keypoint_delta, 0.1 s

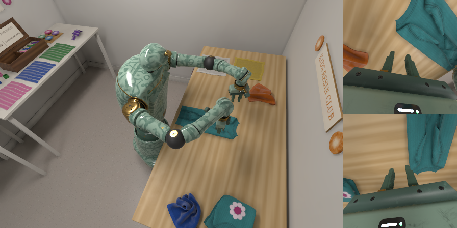R 198 936 579, -1 100 0, 26 0 97, 30. L 337 936 793, 0 100 0, -100 0 -4, 30. Base. Camera 1894, -7 80 60, 100 8 0

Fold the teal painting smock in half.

R513502495490500505514500494 L501503498501500503501500497 B500500500
